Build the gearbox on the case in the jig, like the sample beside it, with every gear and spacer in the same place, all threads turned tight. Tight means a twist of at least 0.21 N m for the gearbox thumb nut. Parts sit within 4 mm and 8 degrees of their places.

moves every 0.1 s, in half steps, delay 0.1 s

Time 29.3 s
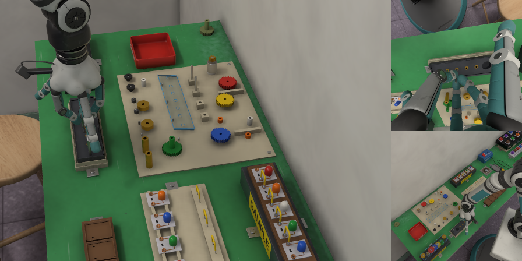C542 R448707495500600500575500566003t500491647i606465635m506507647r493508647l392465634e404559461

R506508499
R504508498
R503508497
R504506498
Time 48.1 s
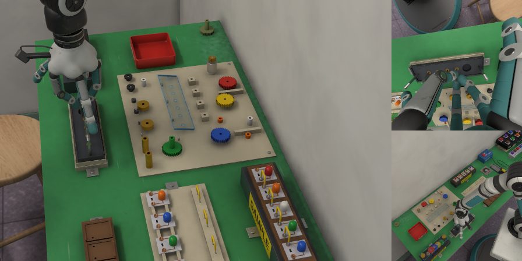C542 R445707508501600500575500566003t500492647i609465632m506507647r493508647l391465633e405560467

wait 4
R503504497
R505508497
R505508497
R504506498
R504506498
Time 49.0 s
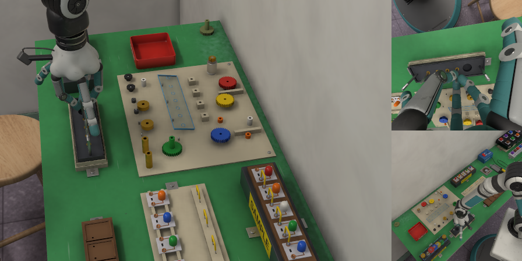C542 R446709508500600500575500566003t500492647i609465632m506507647r493508647l391465633e406561468

R504508498
R503510500
R502510501
R500506500
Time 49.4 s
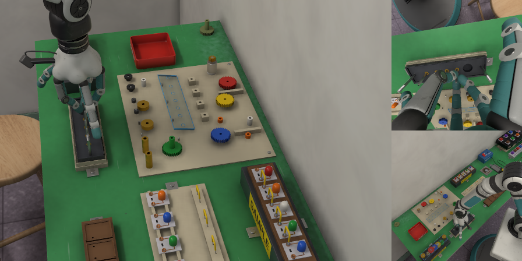C542 R447711508500600500575500566003t500492647i609465632m506507647r493508647l391465633e408562470

hold
hold
R500500497m500499499l499499499
R500500497500502500500t500501500m500499500r500499500l499500500
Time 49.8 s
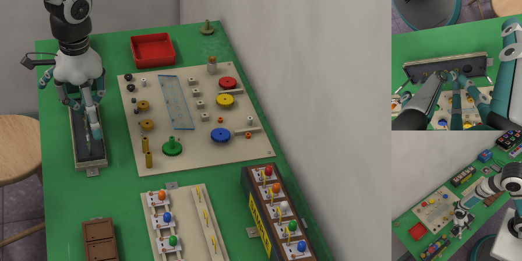C542 R447712509500600500575500566003t500492647i609465632m506507647r493508647l391465633e408563470

R500500497t500499500m500501500r500501500
Rm500501500
R500494497t500499500m501501500r499501500l501500501
R500486497t500498500m501501500r499501500l502501502
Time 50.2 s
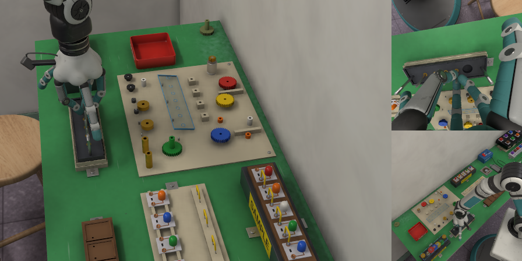C542 R447712509500600500576500565004t500491647i609465632m506508647r493509648l391465633e409563470

R500470497t500497500m502503500r498503500l502500502
R501458498t500493500i502499499m503505500r497505500l498499498
R517456498500502500500t500491499i503499498m504507499r496507499l496499496
R535462498500504500500i503499498m503505500r497504500l496499497
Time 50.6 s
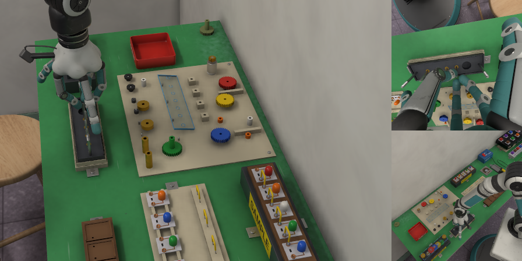C542 R447706509500600500576500565011t500487647i609465632m508510647r491511647l391465633e405561467

R560474499502504501500t500497500r498502500
R578484502502504501500t500499500
R591492502500506500500l498499498
R600498501498506499500
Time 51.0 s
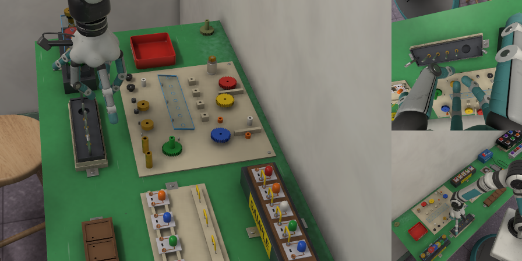C542 R459700509500600501578500563022t500481647i613464629m511515647r489515647l389464631e408561466

R602502501498506499500
R604504502500508500500
R602508501501508498500
R602510501501506498500i500500499
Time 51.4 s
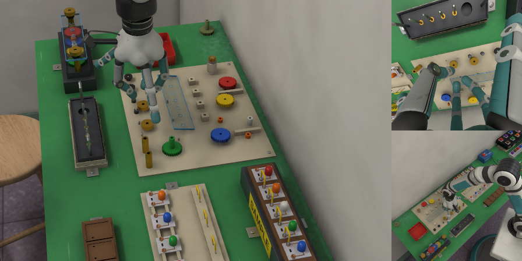C542 R484701510499600500581501558022t500481646i612464630m511515647r488515647l387463629e424570470

R601514502501506498500
R600518501500506497500
R594520502500506497500i502499498
R586520502501506498500i502499498
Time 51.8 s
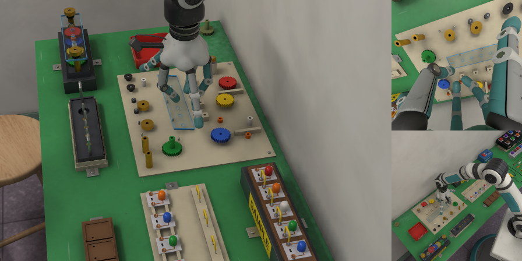C542 R504704511500600500584500555022t500481646i609465632m511515647r488515647l387463629e434578472

R568522501500506500500
R551524500i504499496
R534524499
R517520498501502498500
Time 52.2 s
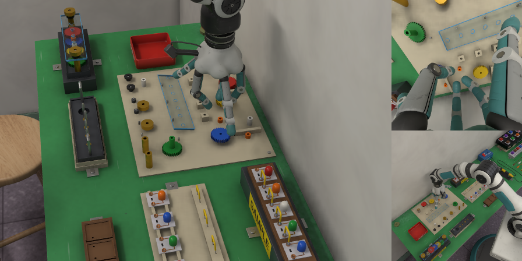C542 R519710512499600500586501552022t500481646i609464633m511515647r488515647l387463629e445589475

R507512498i503499498
R501506498
R498502499i503499497
R498500499i502499498
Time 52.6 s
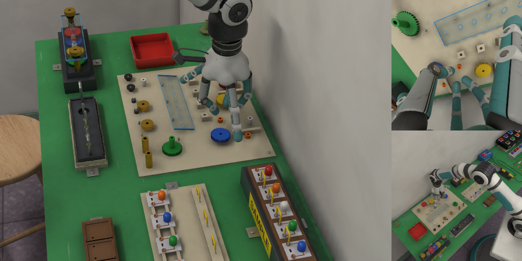C542 R522713512500600500586500551022t500481646i611464631m511515647r488515647l387463629e447592475

hold
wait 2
R498502499
R497508500
R496518505
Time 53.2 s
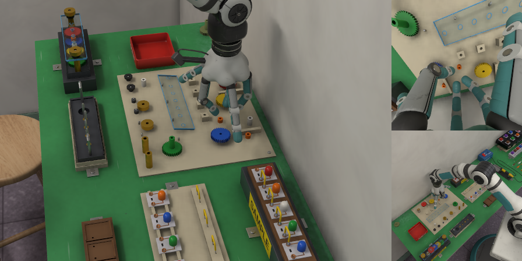C542 R522714512500600500586500551022t500481646i613463629m511515647r488515647l387463629e447592475

R494524508
R492528507
R495526503
R497520500
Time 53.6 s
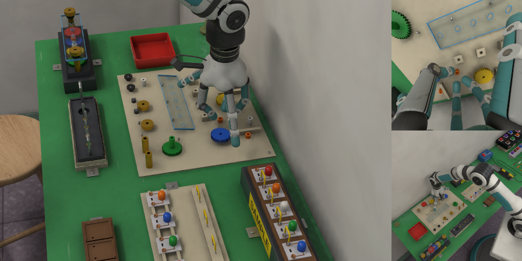C542 R521719513500600500586500551022t500481646i613463629m511515647r488515647l387463629e448595477

R498512499
R498504499
hold
Rm500501500r500501500
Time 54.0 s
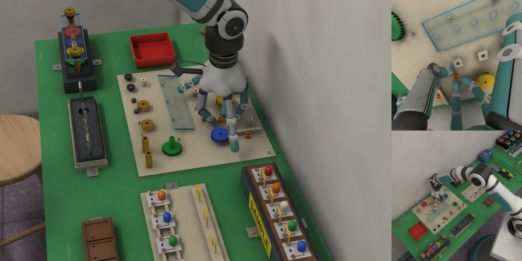C542 R521722514500600500586500551022t500481646i613463629m511515646r488515646l387463629e449596477

hold
Rt500501500m499499500r502499500
R498500499t500505500m497496500r503497500
Rr503496500
Rt500505500m497496500r503496500
Rt500505500m497496500r503496500
Rt500505500m497496500r503496500
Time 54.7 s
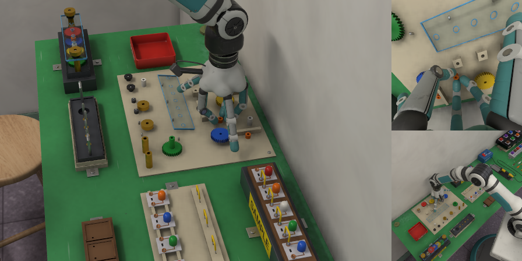C542 R521722514500600500586500551013t500486646i613463629m508511647r491512647l387463629e449596477

Rt500499500m497496500r501500500
Rt500503498i499500501m498498498r502498498l501500501
Ri496501503m499499498l502501502
R497494497l503501502
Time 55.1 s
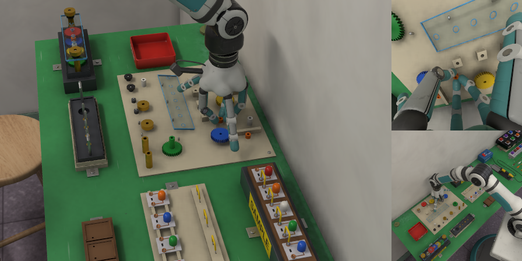C542 R521722514500600500586500551009t500487647i613463629m506509647r492510647l387463629e449596477

R497484497t500503499i496501503l503501502
R497468497i497501503r501498499l503501503
R488454496l503501503
R468446492500504500500
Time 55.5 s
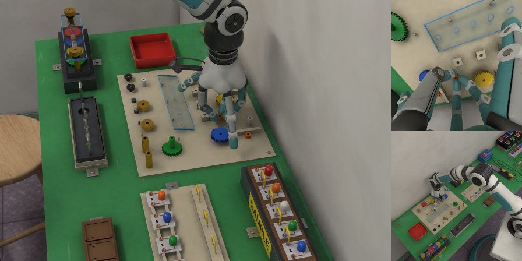C542 R520719514500600500586500551009t500488647i608464633m507510647r493510647l391465632e448594477

R445444489500508500500i498501501l501500501
R425446485500508500500
R410450484500510500500
R401456482500512500500l499500499
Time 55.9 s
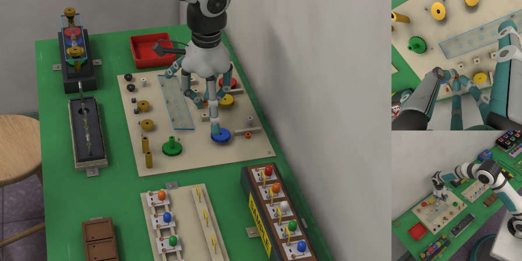C542 R507706511500600500589500546009t500488647i605466635m507510647r492510647l392465634e435578472

R400462481500512500500
R398468479499512502500
R398472479500514503500
R397474481500514503500
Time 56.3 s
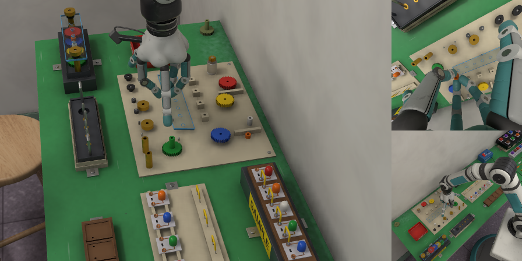C542 R488699508501600500592499539009t500488647i605466635m507510647r492510647l394466635e423568468

R395478480499512502500
R400484481499512502500
R407490481502512501500
R421498483502510501500
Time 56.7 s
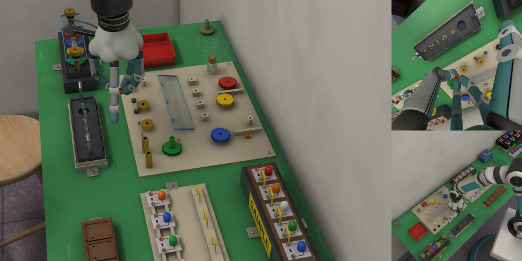C542 R466695504501600500596499529009t500488647i605466635m507510647r492510647l394466636e407560462

R436506487499508502500
R458512492
R477516494502502501500
R490512497502502501500
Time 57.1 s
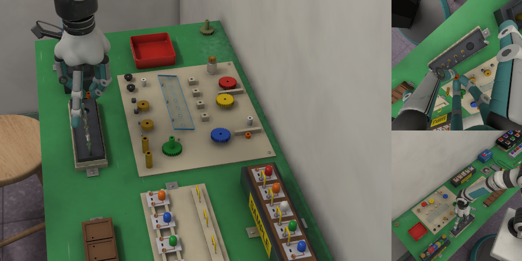C542 R452696501500600500597500524009t500488647i605466635m507510647r492510647l394466636e399557458

R495508496
hold
hold
R501500498
